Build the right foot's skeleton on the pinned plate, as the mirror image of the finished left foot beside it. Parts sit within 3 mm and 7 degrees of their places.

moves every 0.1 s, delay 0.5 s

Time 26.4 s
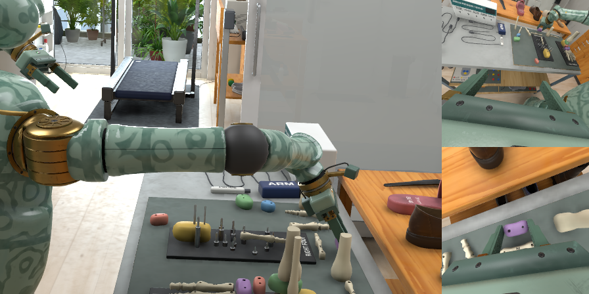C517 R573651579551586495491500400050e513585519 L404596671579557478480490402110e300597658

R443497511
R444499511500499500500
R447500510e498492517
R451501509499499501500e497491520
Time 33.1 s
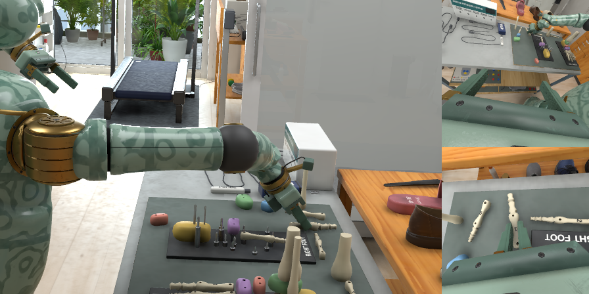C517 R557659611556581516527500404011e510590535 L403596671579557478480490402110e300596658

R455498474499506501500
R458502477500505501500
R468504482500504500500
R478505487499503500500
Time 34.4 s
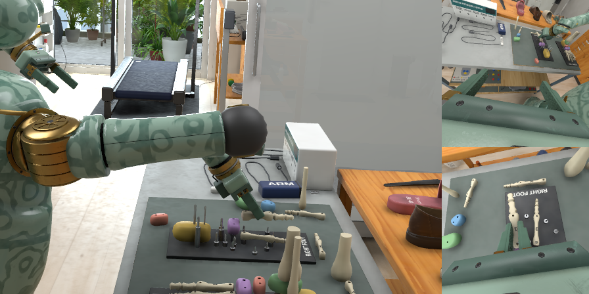C517 R528646593558581509516500401011e512577521 L403596671579557478480490402110e300596658

R500515499
R500511500
R499507500
hold
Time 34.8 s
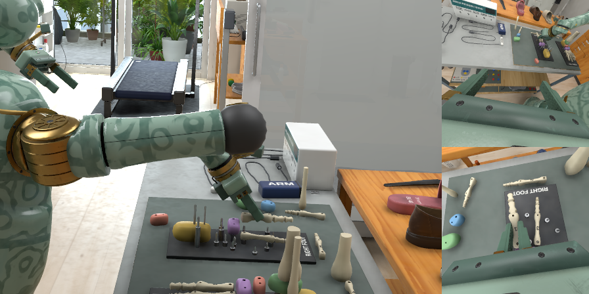C517 R528648594558581508514500401012e512577523 L403596671579557478480490402110e300596658

hold
hold
R500503500500500501510
hold
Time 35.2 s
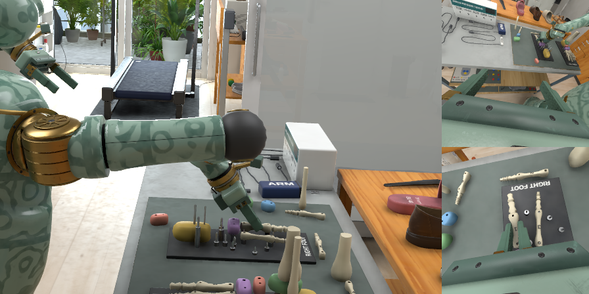C517 R528654593558581508514500401012e512580524 L404596671579557478480490402110e300596658

hold
hold
R499493499
R498482500500499500500
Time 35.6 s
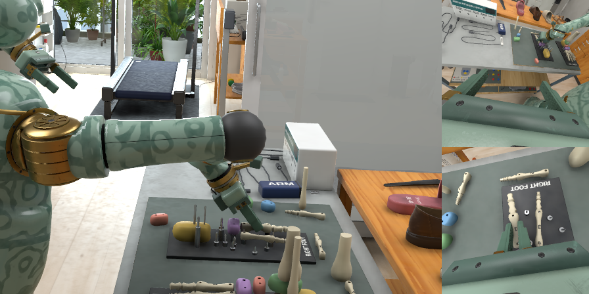C517 R528654593559580508514500401012e512581524 L403596671579557478480490402110e300596658

R495470501500496500500
R489461503500491500500
R484463505500486500530
R481472507500483499500
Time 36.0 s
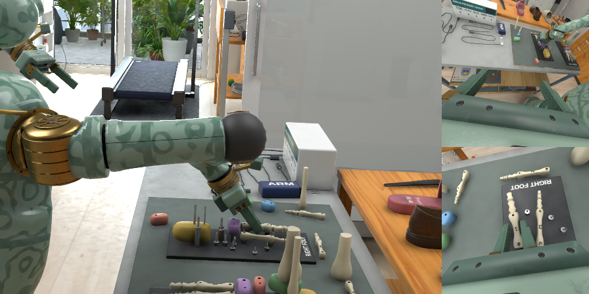C517 R528654594558581508514500401022e512581524 L403596671579557478480490402110e300596658

R480483508500481499500
R479490508500481499500
R479494507500481499500
R479496507501481500500
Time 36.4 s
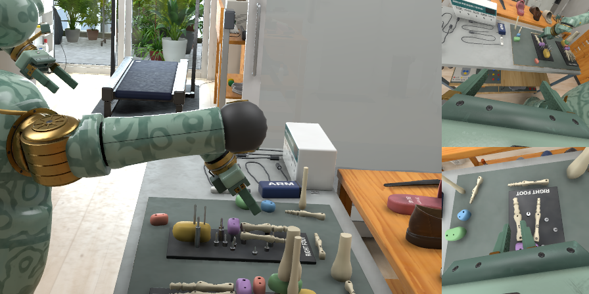C517 R525641594557581514523500403022e512575520 L403596671579557478480490402110e300596658

R479499507501481500500e500501491
R479501507501481500500e499500494
R478502507500481499500e500502495
R477503507501481499500
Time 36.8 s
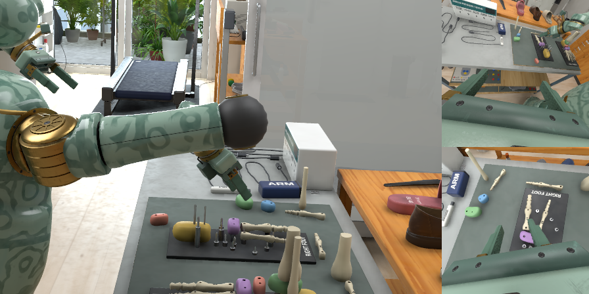C517 R516634598553580529549499413052e511572515 L403596671579557478480490402110e300596658

R478505506501481500500
R478505506501481500500
R477506506501481500500
R477507506501481500500
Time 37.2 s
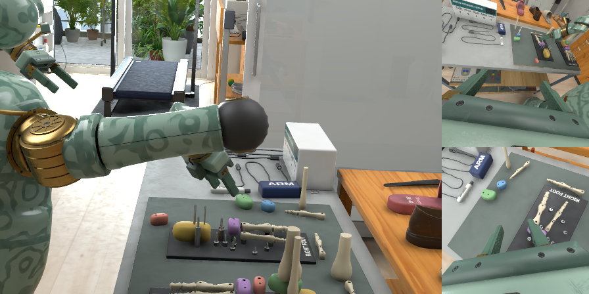C517 R507634600543579543571500430052e511572512 L403596671579557478480490402110e300596658

R478508506500481500500
R478509506500481500500e500502502
R477509506501481500500
R477510505501481500500
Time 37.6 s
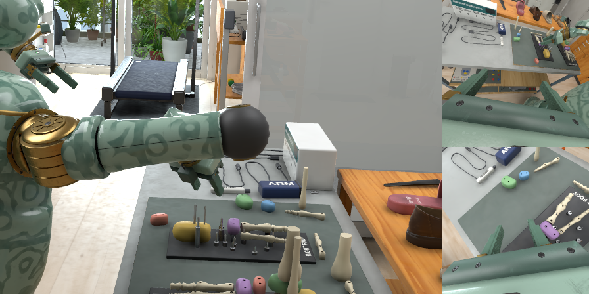C517 R497636603530578554588500453052e512575509 L403596671579557478480490402110e300597658

R477511504501481500500
R477512505501481500500
R478512505501482500500
R479512504501483500500e501502508
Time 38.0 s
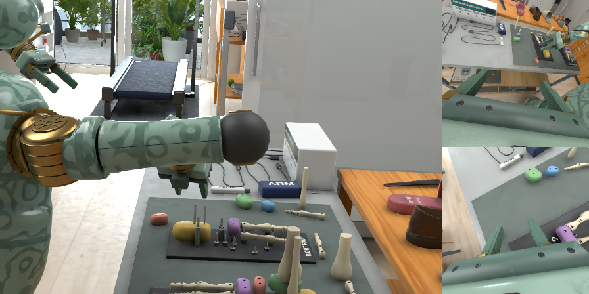C517 R487640605513578561598500479052e512577509 L403596671579557478480490402110e300596658

R483511503501486500500e501500507
R488508502501490500500
R492506500500494500500
hold
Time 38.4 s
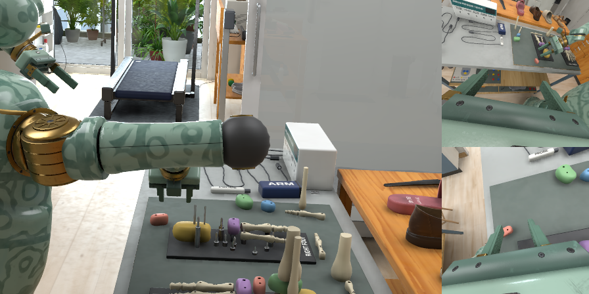C517 R477645607496577563600500507052e512579511 L403596671579557478480490402110e300596658

hold
hold
R498503500500496501500
R495507501500492501500
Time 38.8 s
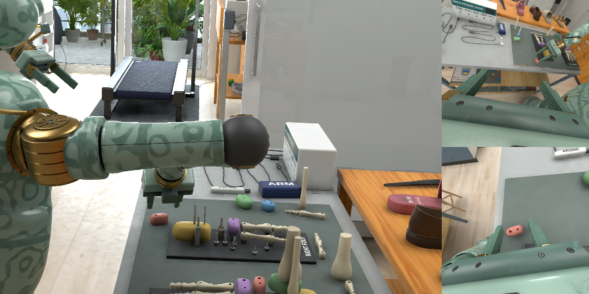C517 R471649608484576563597499525052e513580514 L403596671579557478480490402110e300596658

R496514500
R499518499500498500500
R499514499
R500507499
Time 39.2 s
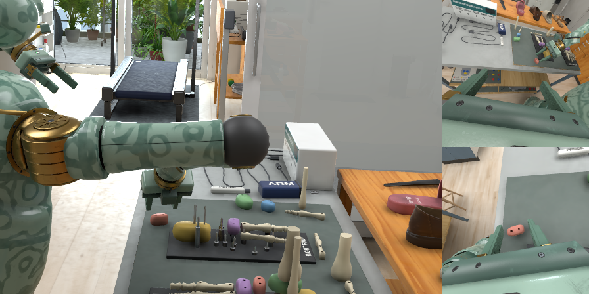C517 R470650608483577562596500527052e513580515 L403596671579557478480490402110e300596658

hold
R500500500
R499500500500500500460
R500500500500500500460
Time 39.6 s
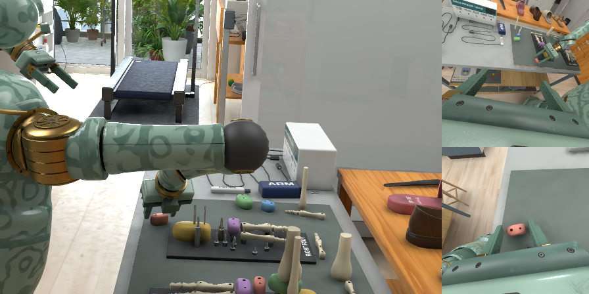C517 R469656608478576561594501533052e513583516 L403596671579557478480490402110e300596658

R500500499500500500460
R500500499500500500490
R500500500500500500490
R500500500500500500490
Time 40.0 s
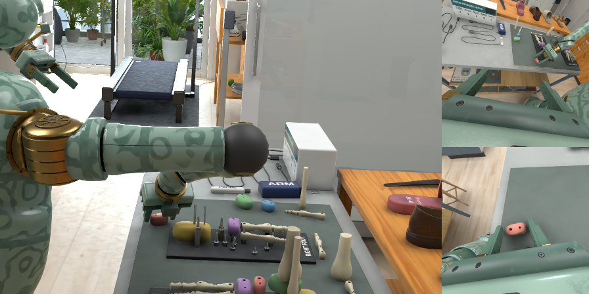C517 R469657608478576561594501533052e513584516 L403596671579557478480490402110e300596658

hold
hold
hold
hold
R500488500
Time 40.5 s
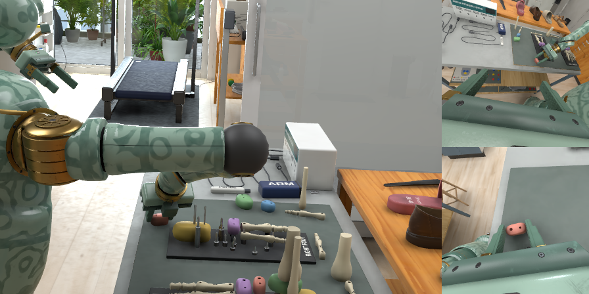C517 R469657608478576561594501533041e513584516 L403596671579557478480490402110e300596658

R502476501500503500500e499482497
R509469504500509500500
R515469506500514500500
R520475507500517500500
R521481506500519500500
R520487505500519500500
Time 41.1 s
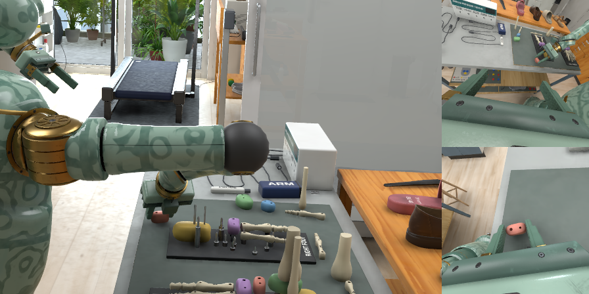C517 R469654608478576561594501533041e513583516 L404596671579557478480490402110e300596658

R519490504500519500500
R519493502500519499500
R518494500500519499500e499494507
R517495499500519500500
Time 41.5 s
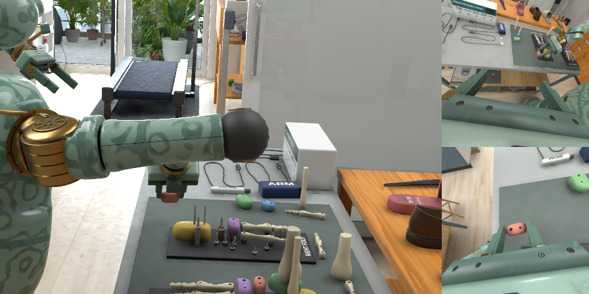C517 R476643611492577564599501512041e512577514 L403596671579557478480490402110e300596658

R516496498500519500500
R516497497500519500500
R516497495500519499500
R515498493500519499500
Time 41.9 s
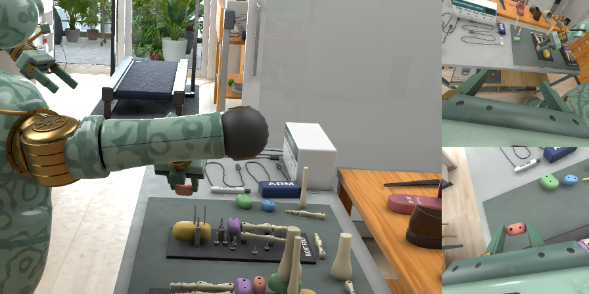C517 R485639613510577563599500484041e512577516 L403596671579557478480490402110e300596658

R514499492500519500500
R513499491500519500500e498493510
R512500490500519500500
R511500488500519500500
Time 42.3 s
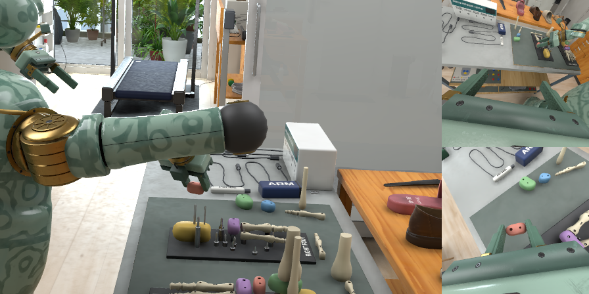C517 R492637612527577558590501457041e512575519 L403596671579557478480490402110e300596658

R510500487500519500500
R509501485500519500500
R509502485499519500500
R509502484499519500500
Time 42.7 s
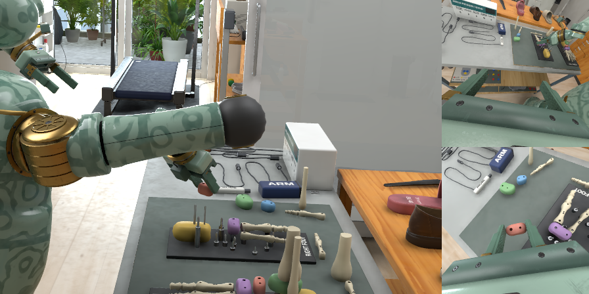C517 R498637609542577548575500434041e511573522 L403596671579557478480490402110e300596658

R507502482500519500500
R506502480500519499500
R506502479500519500500
R505503480500518500500
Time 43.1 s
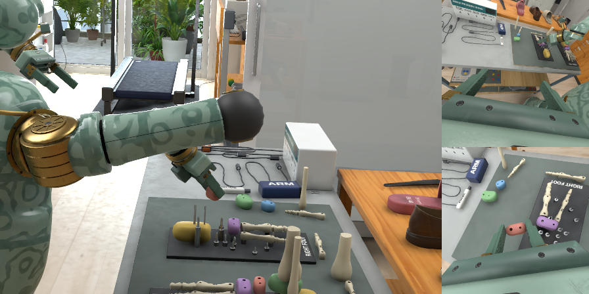C517 R503638603554577535553501415041e510572526 L403596671579557478480490402110e300597658

R504503481500516500500
R502502484499512500500
R501501489499509500500
R500500494
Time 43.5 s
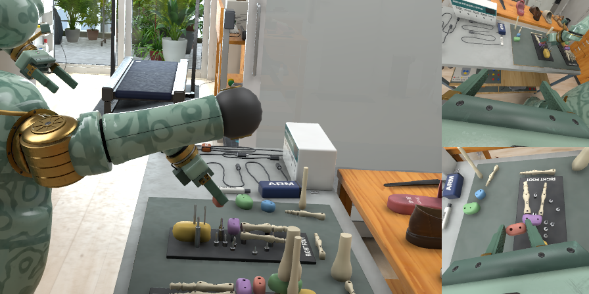C517 R506639596562576518527500404041e510571528 L403596671579557478480490402110e300597658

hold
hold
hold
R500503500500500500504
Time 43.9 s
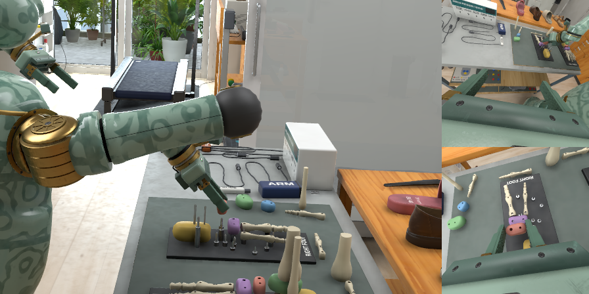C517 R508640589564577504507500400041e510571529 L403596671579557478480490402110e300597658

R501507500
R501510500500499500500
R500510500
R500510500e500503503
R500510500
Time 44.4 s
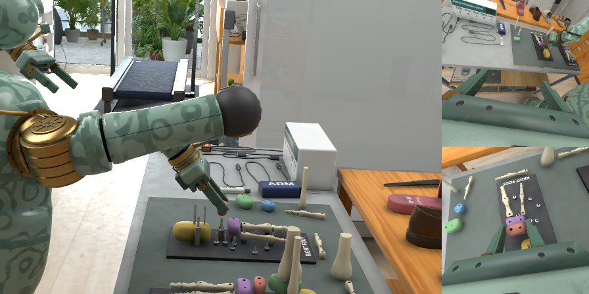C517 R508640588564577502504500400041e510571529 L403596671579557478480490402110e300597658

R500510500
R500511499
R500508500
R500506500
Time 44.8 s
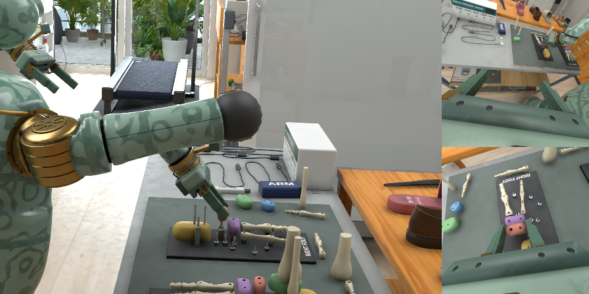C517 R508644588564577503505500400042e510573530 L403596671579557478480490402110e300597658

hold
hold
hold
hold
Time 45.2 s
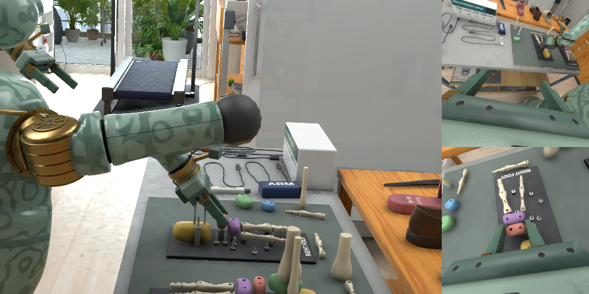C517 R508648588564577503505500400042e510575531 L403596671579557478480490402110e300596658

R500504500500500501510
R500504500500500501505
R500499500
R499487499
R499477499
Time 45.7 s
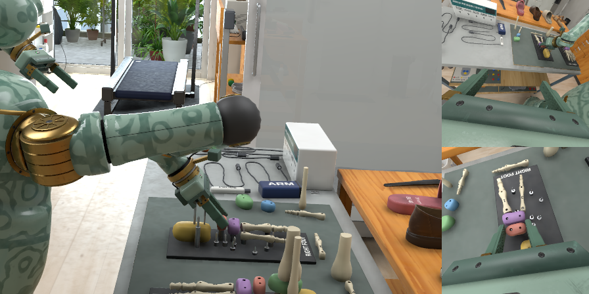C517 R508649588565576503505500400041e510575531 L403596671579557478480490402110e300596658

R501473501
R504473504500500500507
R512474512
R519476519
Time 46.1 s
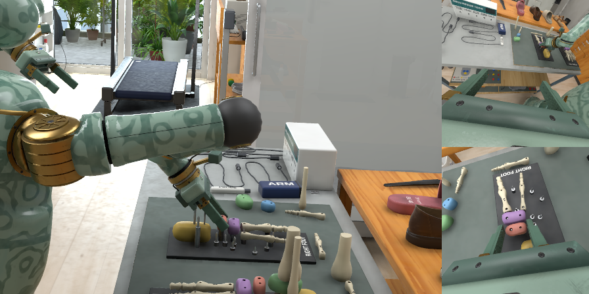C517 R508650588564577503505500400046e510576531 L404596671579557478480490402110e300596658

R519482519
R514488515
R508493508500500500500
hold
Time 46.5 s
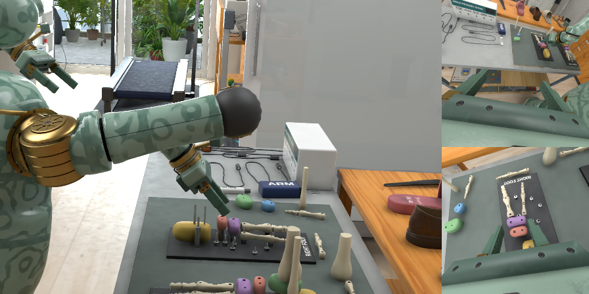C517 R509640589564577503505500400053e509570529 L403596671579557478480490402110e300596658

hold
hold
B501501499
B503503496
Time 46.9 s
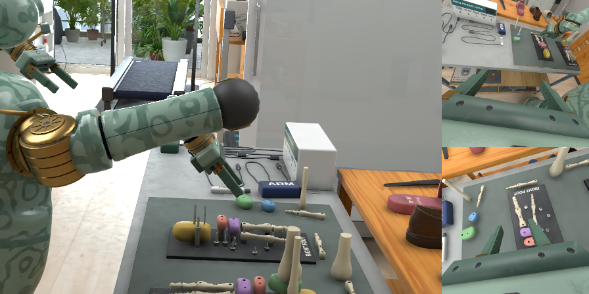C517 R516632596564577503505500400053e508567530 L403596671579557478480490402110e300596658

B505506492
B508509488
B512513484
B515516480
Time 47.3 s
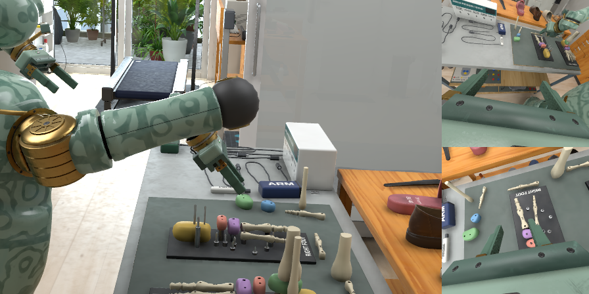C517 R517631597564577503505500400053e508567531 L403596671579557478480490402110e300596658

B517519476
B519521473
B522523470
B524525467
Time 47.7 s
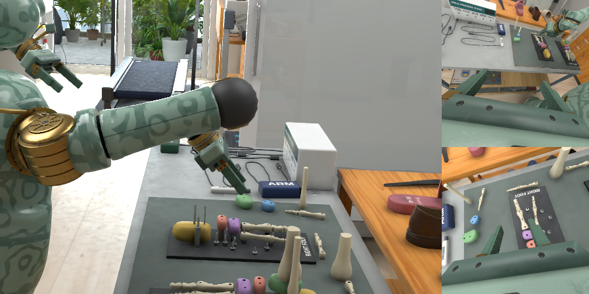C517 R518631597564577501502500400053e508567531 L407596674579557476477490403110e302596663

B525527465
B526528463
B528529462
B528530461
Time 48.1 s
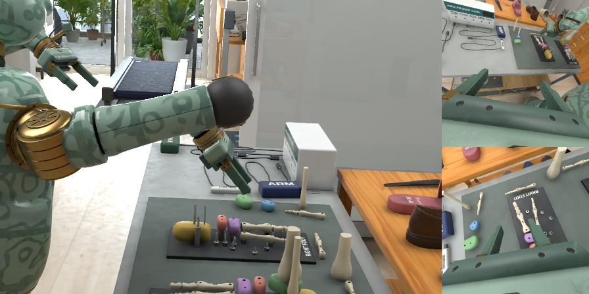C517 R521631598564577496494500400053e506567532 L416596683577557470470490405110e310596678

B529530460
B529530461
B528529462
B527528462
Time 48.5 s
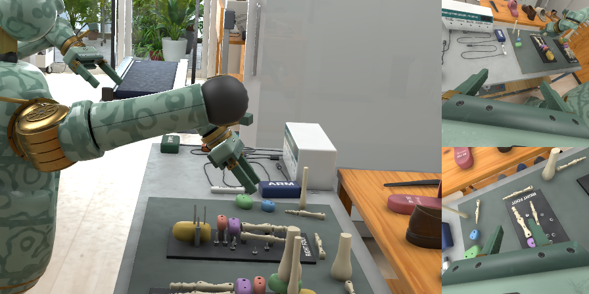C517 R526631598563577490484500401053e504567534 L430596694573557462460490409110e324596700

B526527464
B524527466
B522525468
B521522471
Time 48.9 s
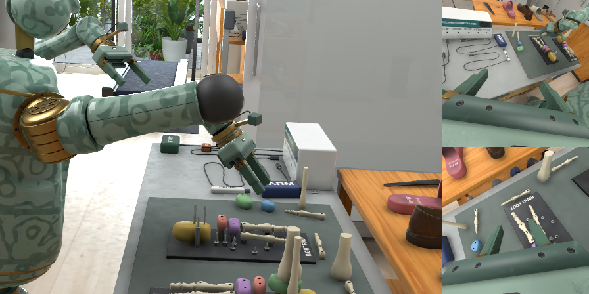C517 R531631598562577482472500404053e502567537 L447596704568557454450490414110e342596722

B519520475
B516517478
B513514481
B510511485
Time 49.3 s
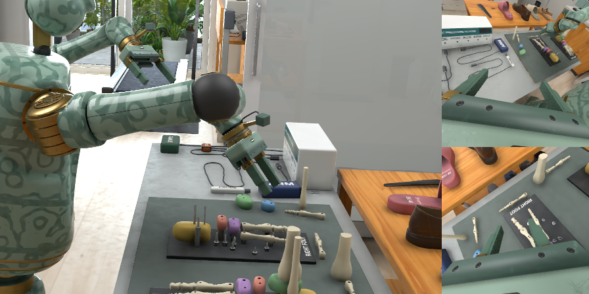C517 R535631597559577476462500407053e500567540 L463596712563557447441490420110e361596741

B507508490
B504505494
hold
hold
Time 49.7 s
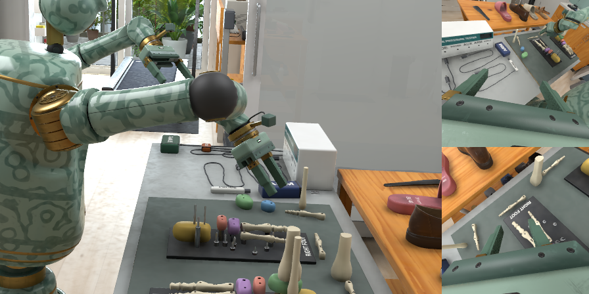C517 R539631596557577471456500410053e499567542 L475596716559557442435490424110e377596753

hold
hold
hold
R500501504501496501500
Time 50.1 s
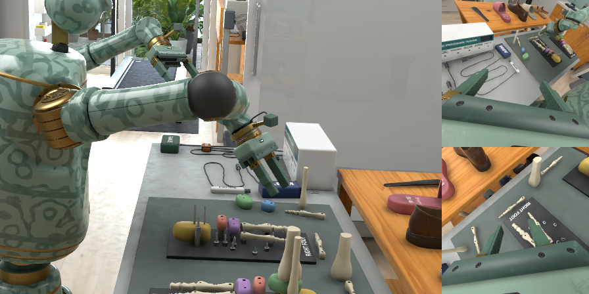C517 R539631596557577470453500412053e498567543 L479596717557557441433490426110e383596758

R500503508501491502500
R500506513501487504500
R501507516502483505500
R501507518502482505500
R500507518502481505500
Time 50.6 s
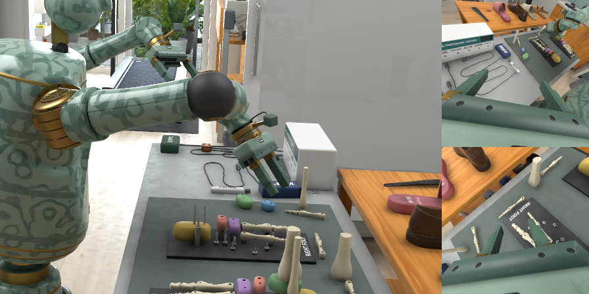C517 R539631596557577470453500412053e498567543 L479596717557557441433490426110e383596758

R500508518501481505500
R500508518501482505500
R499507518501482505500
R499507518500481506500
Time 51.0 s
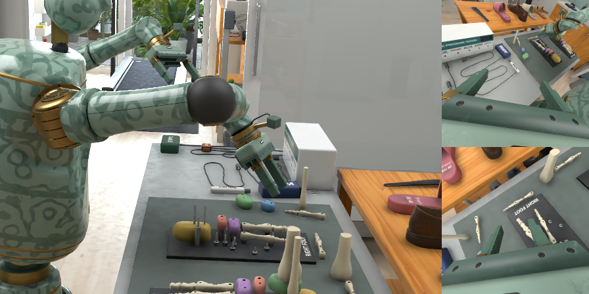C517 R540634601557580482470499405053e498570541 L479596717557557441433490426110e383596758

R499507517500481506500
R499507518500482505500
R499508517499482505500
R499507517498481505500
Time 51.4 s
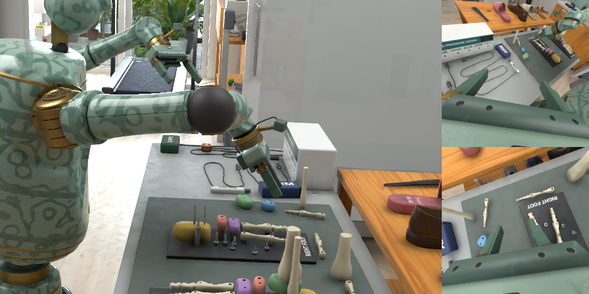C517 R539637609553585498497500400053e499574540 L479596717557557441433490426110e383596758

R499507517498481505500
R498507517498482505500
R498507516498482505500
R498507516497482505500
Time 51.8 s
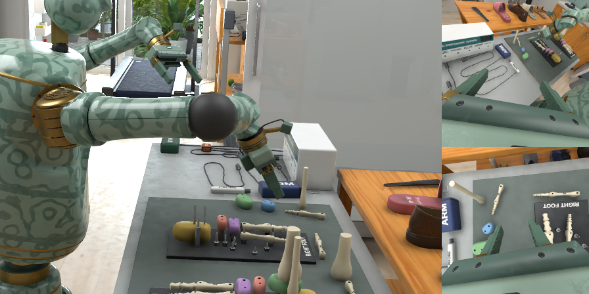C517 R539640617544589511524500403053e499577540 L479596717557557441433490426110e383596758

R499507515497482504500
R499506516497481504500
R498506515496481504500
R498507515496482503500
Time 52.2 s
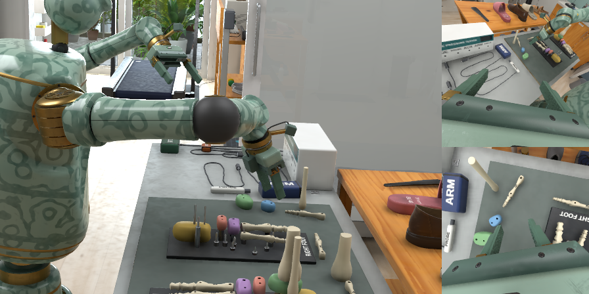C517 R538644624533592519550499413053e501579544 L479596717557557441433490426110e383596758

R498507514496483503500
R499506513496484503500
R499504510497487502500
R499502507498491501500
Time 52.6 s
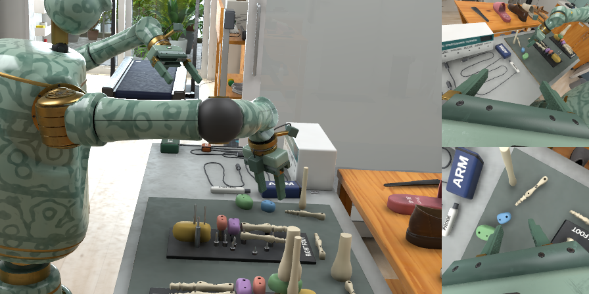C517 R538647631521595522571500430053e503580551 L479596717557557441433490426110e383596758

hold
R499500501500499500500
hold
hold
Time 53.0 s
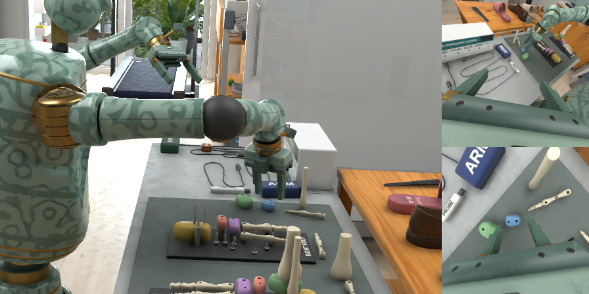C517 R537650637511597520587500450053e504581559 L479596717557557441433490426110e383596758

R500504499500501500500
R500508498
R500513499500501500500
R500514499
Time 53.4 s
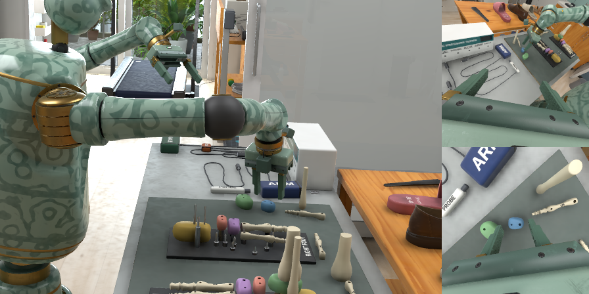C517 R537651639509598519591500458053e504582562 L479596717557557441433490426110e383596758

R500510500
R500505499
R500502499
hold
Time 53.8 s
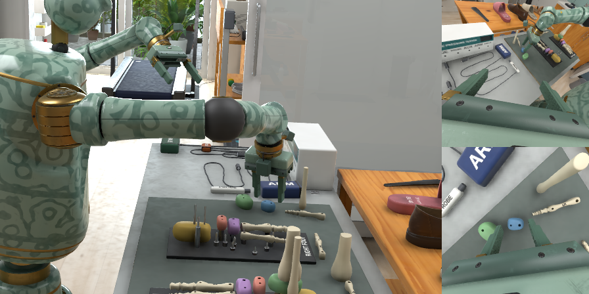C517 R537653639509598519590500457053e504583562 L479596717557557441433490426110e383596758

hold
R499499500500500500460
R499499500500500500460
R499499500500500500460
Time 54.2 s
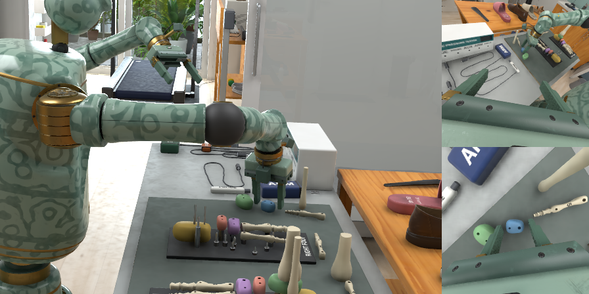C517 R537657639509598519590500457053e504585563 L479596717557557441433490426110e383596758

R500500500500500500490
R500500500500500500490
R500499500500500500490
hold
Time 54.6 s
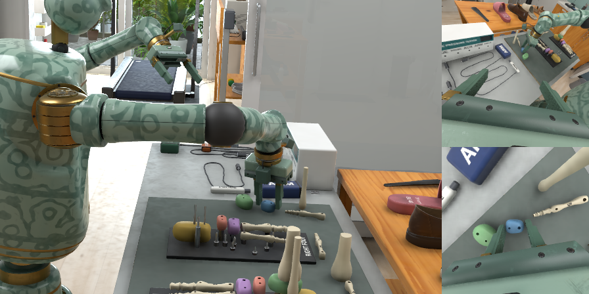C517 R537657639509598519590500457036e504586563 L479596717557557441433490426110e383596758

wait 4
R499500499
hold
R499499499
hold
hold
hold
R499492500
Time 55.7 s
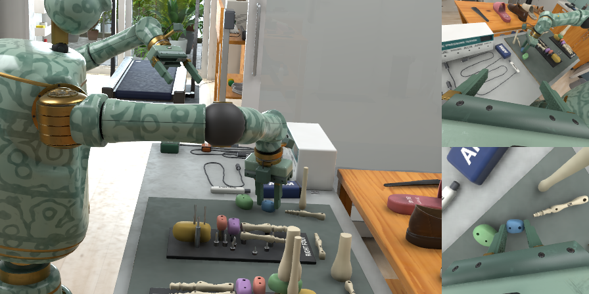C517 R537657639509598519590500457036e504586563 L479596717557557441433490426110e383596758

R499485500
R498484497500504500500
R496488494500508500500e499490494
R494490489500513500500e498489489
R493490486500516500500
